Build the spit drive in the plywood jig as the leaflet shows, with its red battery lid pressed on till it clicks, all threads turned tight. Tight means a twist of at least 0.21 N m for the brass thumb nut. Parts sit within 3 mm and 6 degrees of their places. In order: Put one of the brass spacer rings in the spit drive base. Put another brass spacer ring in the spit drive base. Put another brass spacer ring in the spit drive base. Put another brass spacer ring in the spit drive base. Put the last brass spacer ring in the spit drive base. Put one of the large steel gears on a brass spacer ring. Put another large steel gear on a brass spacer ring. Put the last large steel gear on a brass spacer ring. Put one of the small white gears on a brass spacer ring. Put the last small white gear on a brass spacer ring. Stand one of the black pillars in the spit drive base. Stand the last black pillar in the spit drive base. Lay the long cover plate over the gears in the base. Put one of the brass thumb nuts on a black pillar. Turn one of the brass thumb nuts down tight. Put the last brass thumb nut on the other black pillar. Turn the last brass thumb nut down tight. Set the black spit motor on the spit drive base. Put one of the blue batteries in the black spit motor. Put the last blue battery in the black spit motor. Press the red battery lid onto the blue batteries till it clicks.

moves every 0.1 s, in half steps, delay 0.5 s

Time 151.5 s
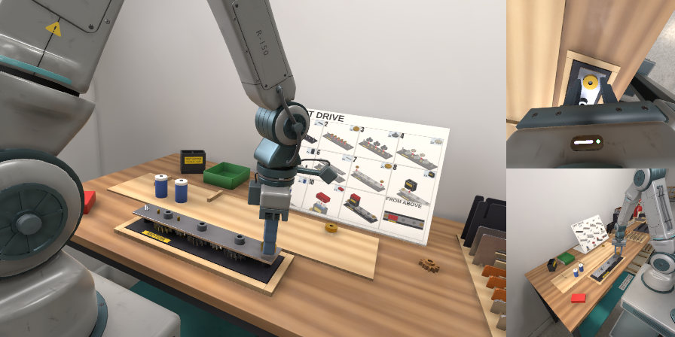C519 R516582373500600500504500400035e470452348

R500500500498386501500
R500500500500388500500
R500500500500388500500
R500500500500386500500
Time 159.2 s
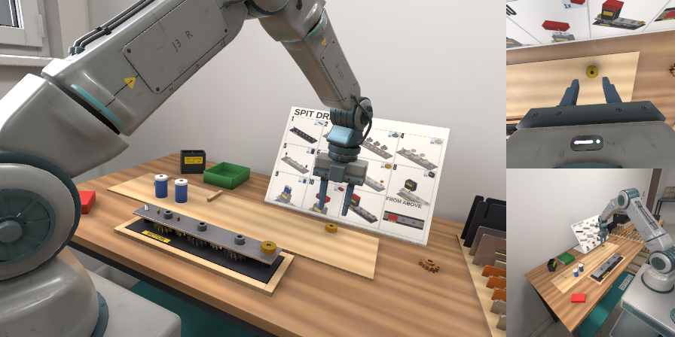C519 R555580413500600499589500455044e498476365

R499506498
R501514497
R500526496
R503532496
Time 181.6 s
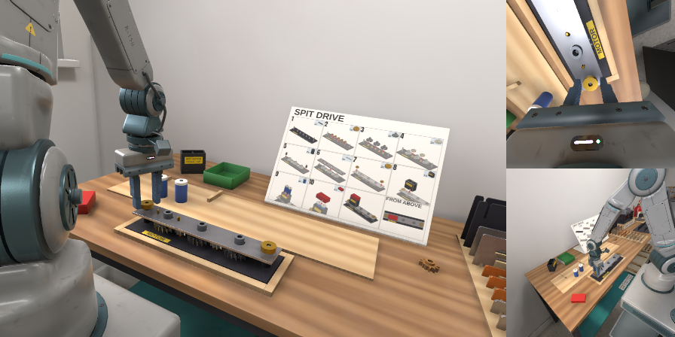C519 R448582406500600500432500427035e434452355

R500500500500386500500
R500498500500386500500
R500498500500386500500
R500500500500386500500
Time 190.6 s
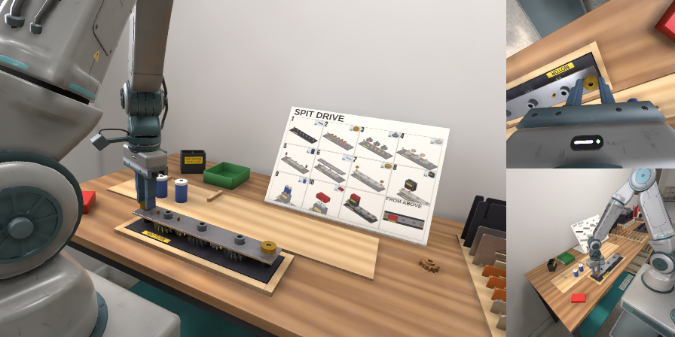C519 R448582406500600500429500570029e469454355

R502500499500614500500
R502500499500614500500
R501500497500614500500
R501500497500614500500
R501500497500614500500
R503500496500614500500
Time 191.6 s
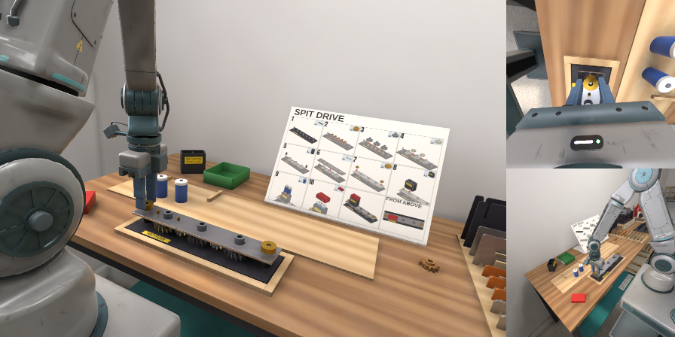C519 R448582406500600500536500593029e460452355

R502498495500614500500
R500498496498614501500
R500498496498614501500
R500498496498614501500
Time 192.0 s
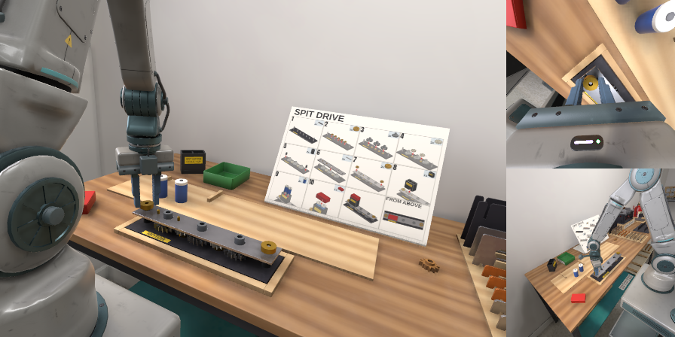C519 R448582406500600500592500540029e454452355

R500498496500614500500
R500498496500614500500
R500498496500614500500
R500498496501614502500
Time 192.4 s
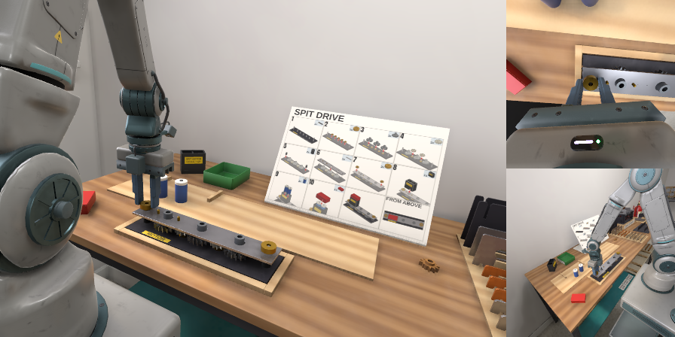C519 R448582406500600500593500463029e448451355

R498498496501614502500
R499498498501614502500
R499498498500612500500
R499498498500606500510
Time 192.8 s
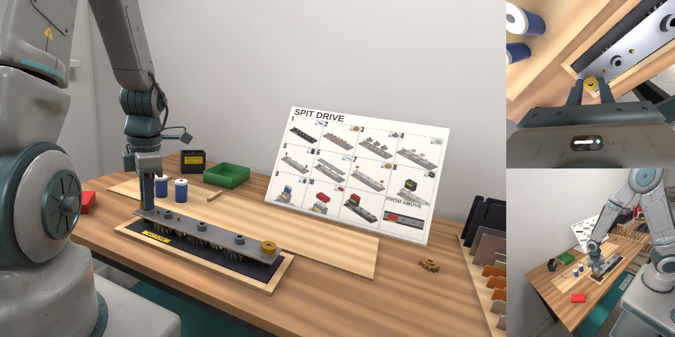C519 R448582406501600500540500408029e443451355

R499498498500570500506
R499498498500530500500
hold
R502500499500492500500
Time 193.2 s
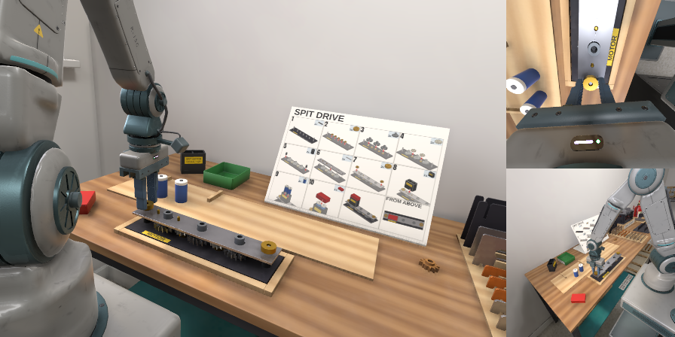C519 R448582406500600500463500407029e438452355

R500500500500456500500
R500500500500416500500
R501500502500392500500
R500500500500386500500
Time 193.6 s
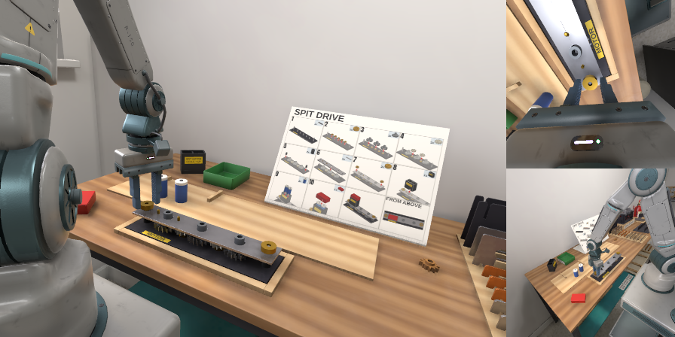C519 R448582406500600500429500429035e434452355

R500498500500386500500
R500498500500386500500
R500500500500386500500
R500500500497386499500
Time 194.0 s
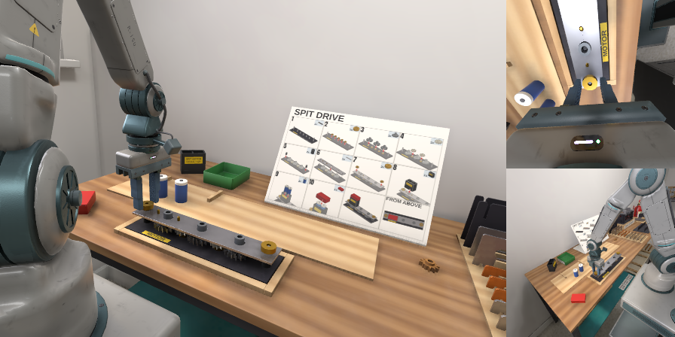C519 R448582406500600500460500408035e436452355

R500500500497386499500
R500500500500386500500
R500500500500386500500
R500500500500386500500
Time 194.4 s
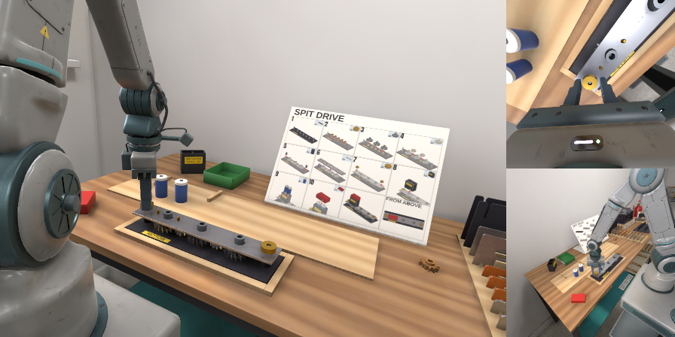C519 R448582406500600500527500404035e442451355

R500500500500386500500
R499500498498388501500
R499500498500388500500
R500500500500386500500
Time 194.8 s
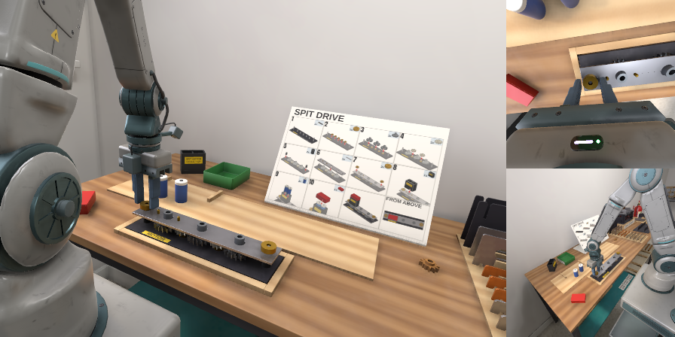C519 R448582406500600500592500461035e447451355

R500500500500386500500
R500500500500386500500
R500500500500386500500
R500500500500386500500
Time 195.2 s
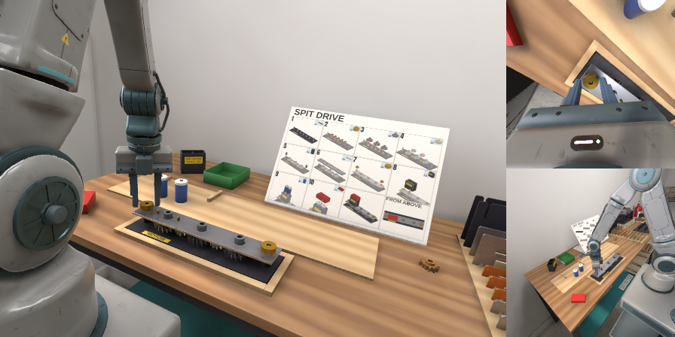C519 R448582405500600499593500537035e452451355

R500500500500388500500
R500500500500388500500
R500500500500386500500
R500500500500394500500
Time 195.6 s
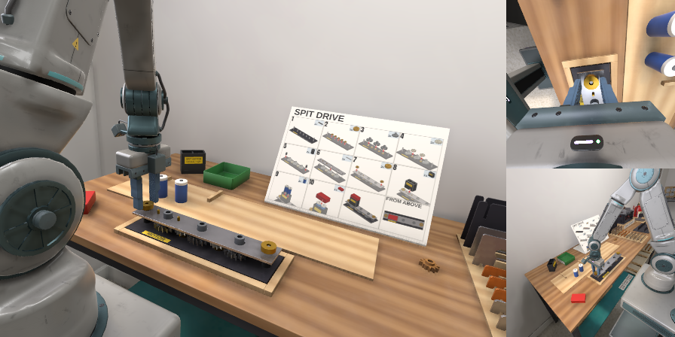C519 R448582406500600500548500588035e458452355

R500500500500430500500
R500500500500470500500
R500500500
R500500500500500500484
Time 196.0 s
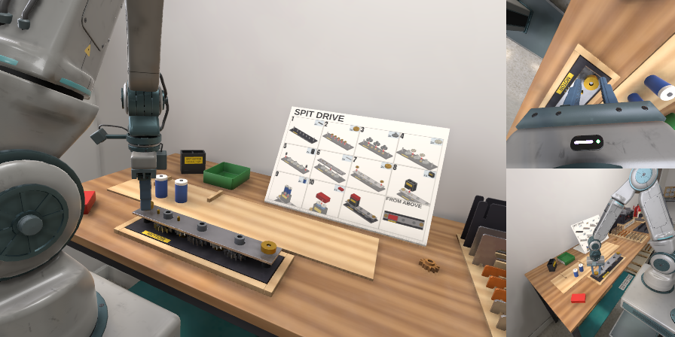C519 R448582406500600500463500593035e464453355

hold
hold
hold
hold
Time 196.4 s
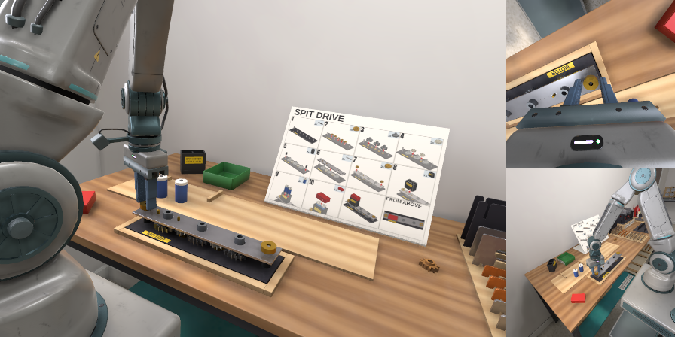C519 R448582406500600500429500570035e469454355

hold
R500500500500542500500
R500500500500584500500
R502500499500608500500
R502500499500608500500
R502500499500608500500
R501500497499608498500
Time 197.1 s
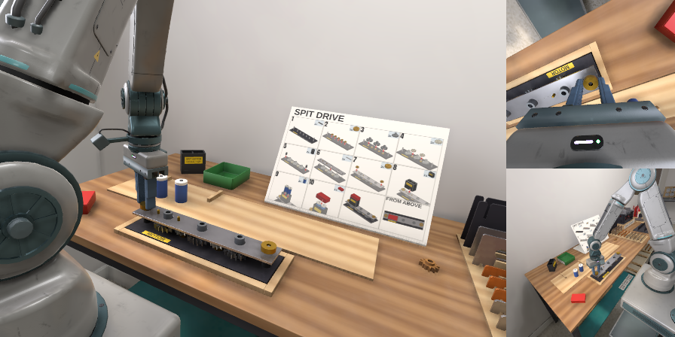C519 R448582406500600500429500570028e469454355

R501500497499608498500
R503500496500608500500
R503500496500608500500
R503500496500608500500
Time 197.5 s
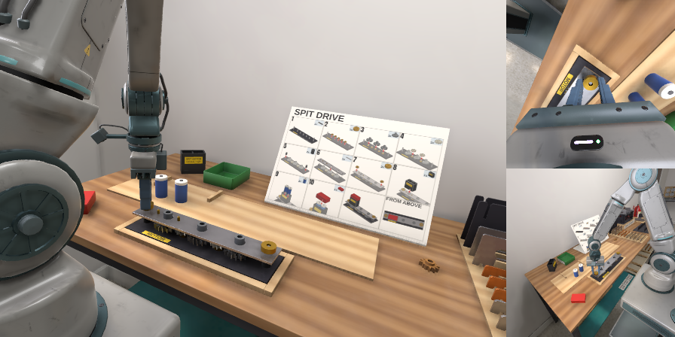C519 R448582406500600500485500599028e463453355

R501498497500608500500
R501498497500608500500
R499498498498608501500
R500498500498604501500
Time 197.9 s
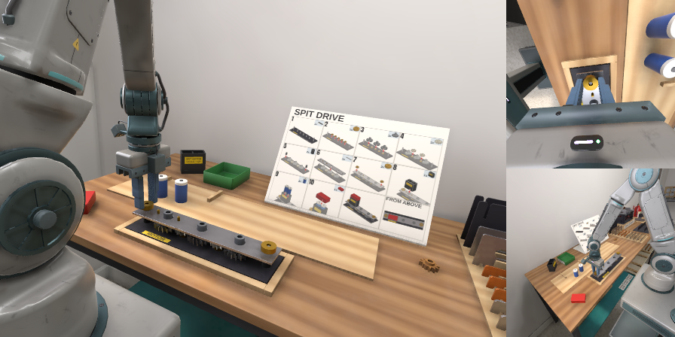C519 R448582406500600500556500583028e457452355

R500498500500588500500
R502498499500572500500
R502498499500560500500
R502498499500558500500
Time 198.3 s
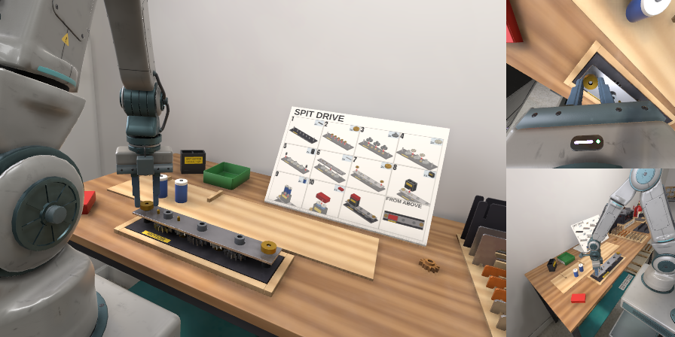C519 R448582406500600500597500523027e452451355

R502498499500558500500
R502498499500558500500
R502498499500556500500
R502498499500556500500
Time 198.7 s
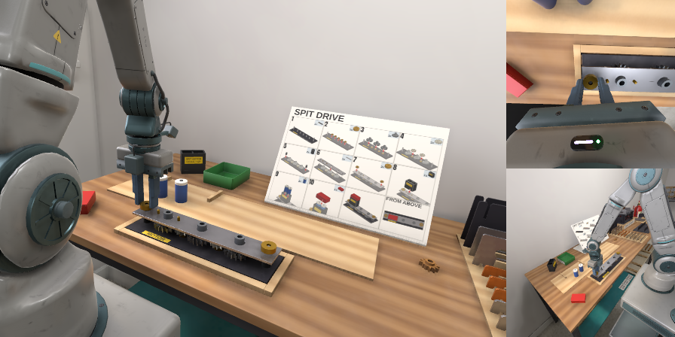C519 R448582406500600500593500462027e448451355

R502498499500558500500
R502498499500558500500
R502498499502558499500
R502498499502558499500
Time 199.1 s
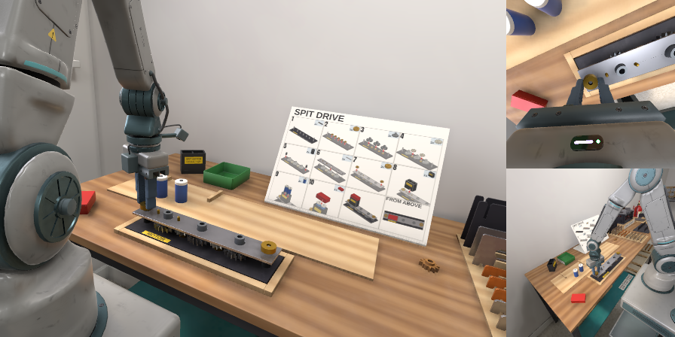C519 R448582406500600499570500429027e445451355

R502498499500558500500
R502498499500556500500
R503498496500556500500
R503498496500556500500
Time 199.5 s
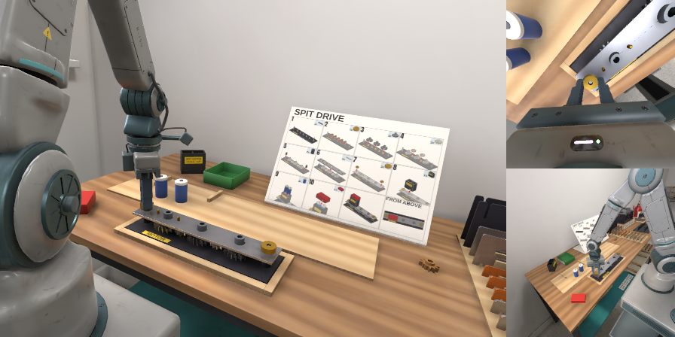C519 R448582406500600499537500407027e443451355

R503498496500544500500
R500500500500484500500
hold
hold
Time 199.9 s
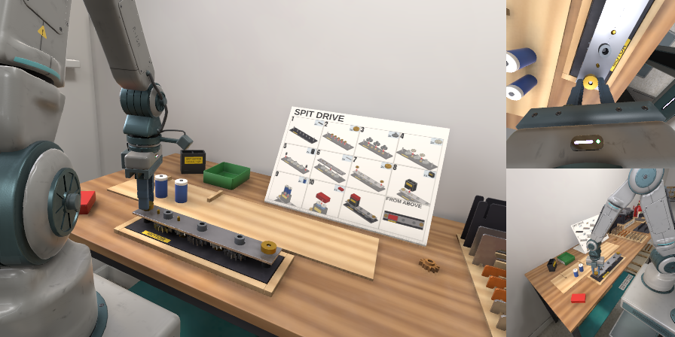C519 R448582406500600500498500400027e440452355

hold
hold
R500500500500508500500
R500500500500516500500
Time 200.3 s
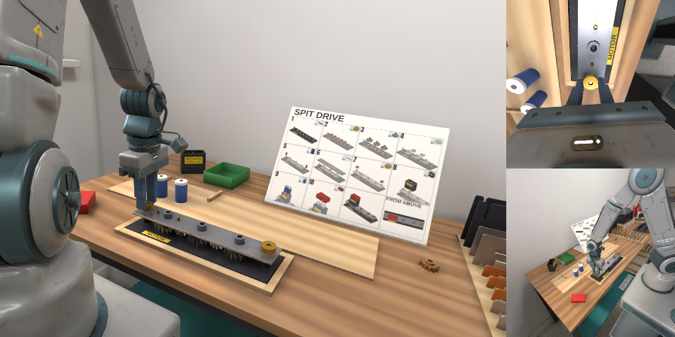C519 R448582406500600500477500403027e439452355

R500500500500516500500
hold
hold
R502500499500512500500
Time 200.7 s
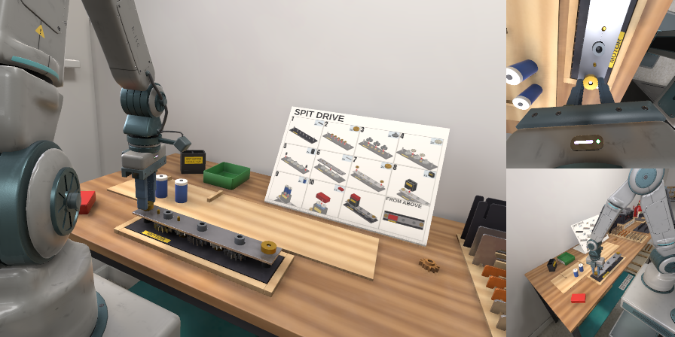C519 R448582406499600500485500401027e439452355

R502500499500520500500
R500500500500518500500
hold
hold
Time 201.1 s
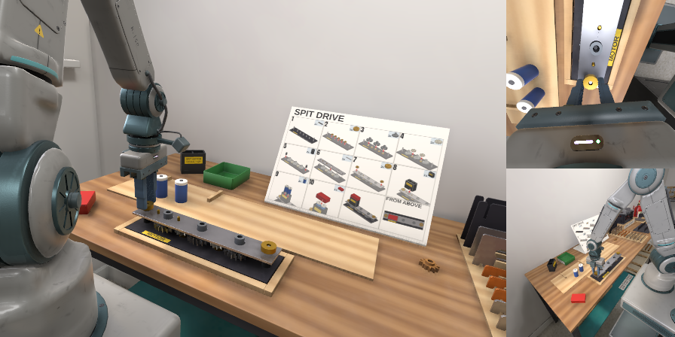C519 R448582406500600500478500402027e439452355

R500500500500502500510
R500500500500502500508
hold
hold
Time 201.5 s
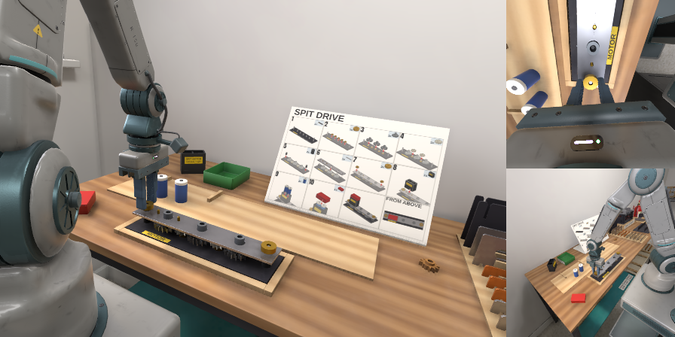C519 R448582406500600500470500405027e438452355

hold
hold
R500482500
R501464502500496500503
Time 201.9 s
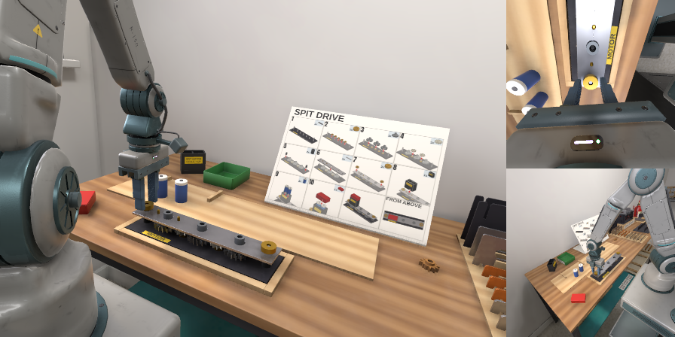C519 R448582406500600500469500405035e438452356

R502440519502488499500
R504430536503476501505
R503442554503466501500
R503464558503462501504
R505486562502460499500
R506494564502460499504
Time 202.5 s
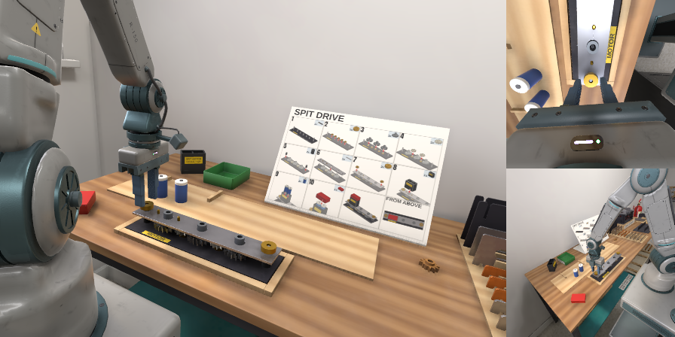C519 R448579406500600500469500405038e438450353

R505500562504460498500
R505500562504460500504
R505500562504458500500
R506500564504458500504
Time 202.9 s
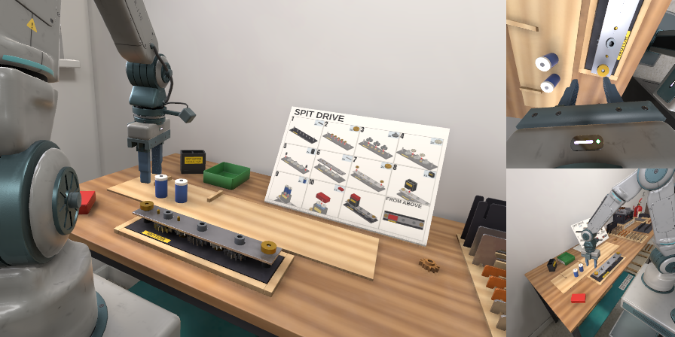C519 R448568415499600502489502401047e440449350

R505502562504460498500
R505500562504460498504
R505500562505460497500
R505500562505460497504
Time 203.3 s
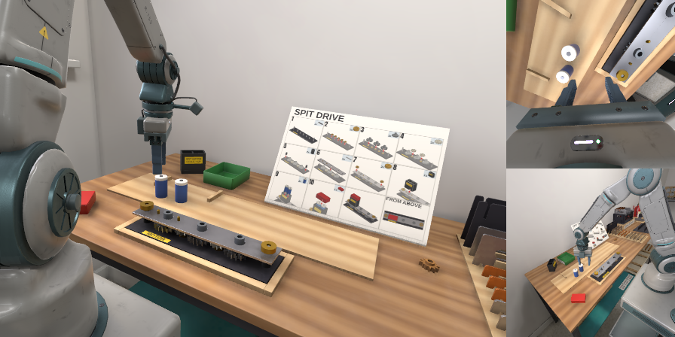C519 R449567427499600503517504402054e441453358

R503500563505460497500
R506498564504460498504
R505500562504460498500
R505500562505460497504
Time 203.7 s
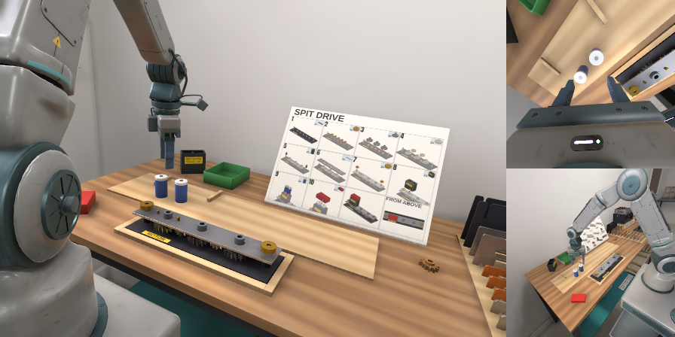C519 R450567440498600505545506411062e443457366

R503500563505460497500
R505500562505460497504
R505500562505460496500
R505500562505460496504
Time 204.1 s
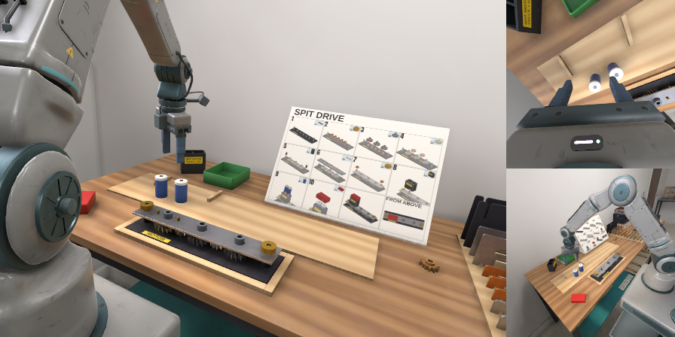C519 R451567451498600508565507424071e446462373

R503500563505460496500
R506500564505460497504
R505500562505460496500
R505500562505460496504
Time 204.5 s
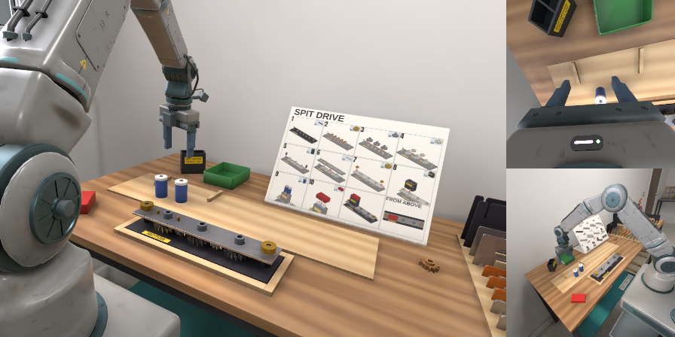C519 R452567465497599510585508448078e449469380

R503500563506460495500
R506500564506460495504
R505500562506460495500
R503504563505460496503
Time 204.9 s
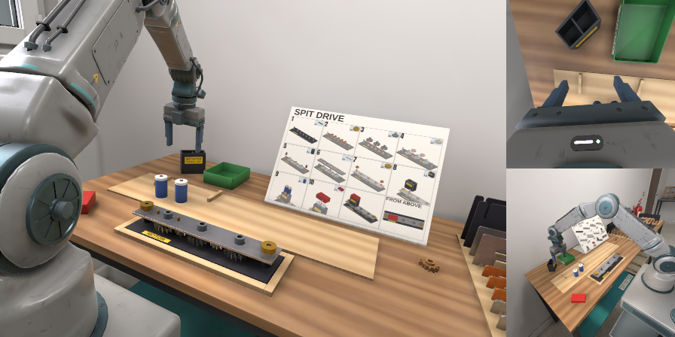C519 R453567477496599512596507475086e452477388

R503514556505466496500
R504524545505472496500
R501528526503482496500
R502524513502492499500
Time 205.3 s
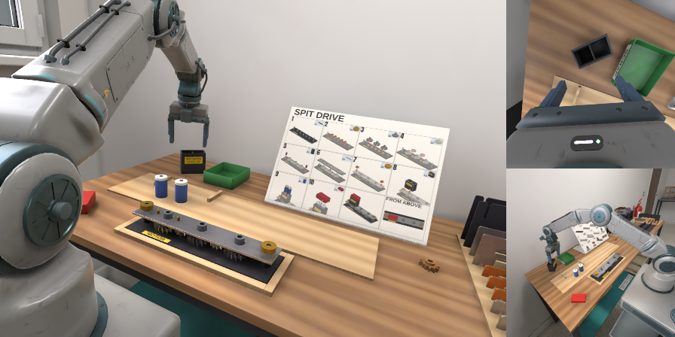C519 R454567490496599514600504502094e454488395

R499516503
R500510500
hold
hold
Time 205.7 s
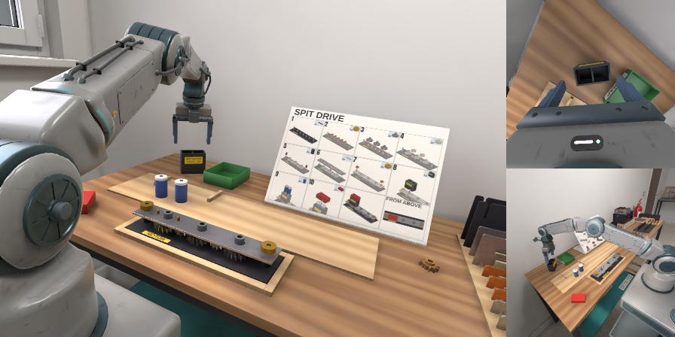C519 R455570500495599516596501526097e455504403

hold
hold
R503508496
R505520496
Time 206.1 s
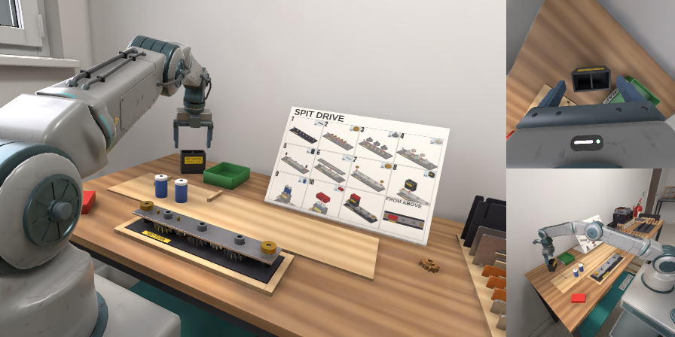C519 R455574502495599516595500530097e455507405

R503536496
R502544499
R499542498
R500530500
hold
